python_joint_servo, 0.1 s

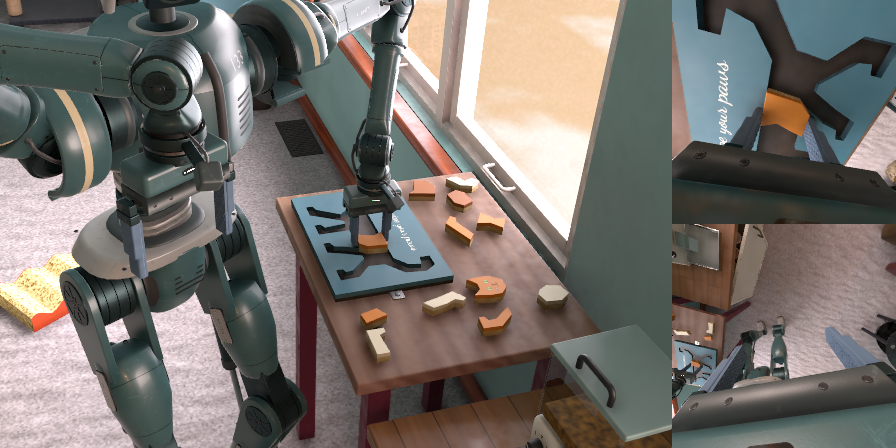R joints -20 137 39 106 -45 86 -141, 386 -250 494, 0 0 -100, 0 -100 0, 110. L joints 54 99 -128 125 -149 33 28, 102 418 31, 0 0 -100, -49 -87 0, 56. Torso joints 456. Base. Camera 1052 -715 1070, -56 61 -56, 72 69 3
right.servo_j([-0.346, 2.398, 0.676, 1.858, -0.790, 1.503, -2.454])
right.gripper.move(0.110)
left.servo_j([0.936, 1.728, -2.233, 2.175, -2.608, 0.578, 0.494])
left.gripper.move(0.056)
torso.move(0.456)
base.move(0.000, 0.000, 0.000)

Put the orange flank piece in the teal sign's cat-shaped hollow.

left.servo_j([0.936, 1.731, -2.236, 2.174, -2.615, 0.570, 0.498])
left.gripper.move(0.071)
